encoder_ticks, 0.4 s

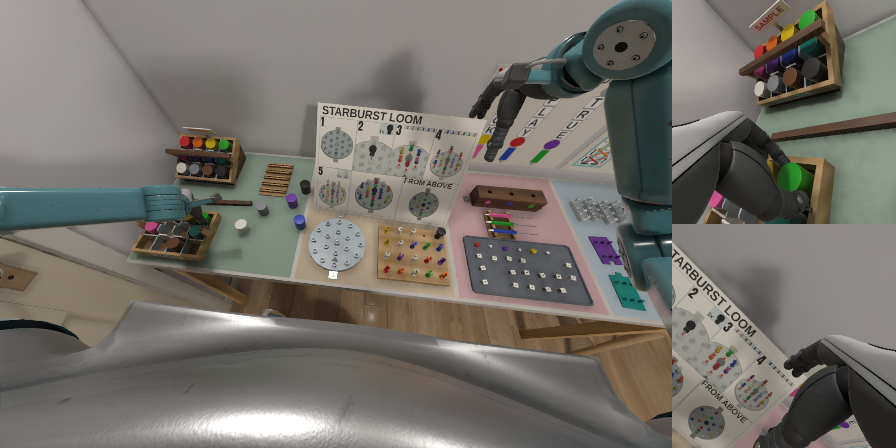R joints 60 37 -31 119 43 -110 44, 495 -222 331, 0 0 -100, 100 0 0, 96, tips 15 -12 123, 21 106 124, 4 106 125. L joints 76 72 -114 111 24 -64 115, 412 434 49, 0 0 -100, -71 -71 0, 20, tips 15 -23 125, 15 -72 126, 7 -43 65. Torso joints 365. Base. Camera 115 8 604, 49 6 -87, 11 -99 0
2729,2466,1694,3398,2542,798,2546,96,15,-12,123,21,106,124,4,106,125,2914,2862,755,3310,2322,1317,3361,20,15,-23,125,15,-72,126,7,-43,65,365,0,0,2048

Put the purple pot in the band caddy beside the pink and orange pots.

2729,2466,1694,3399,2542,797,2546,96,15,-12,123,21,106,124,4,106,125,2914,2862,755,3310,2322,1317,3361,27,15,-18,125,15,-76,126,7,-43,73,365,0,0,2048
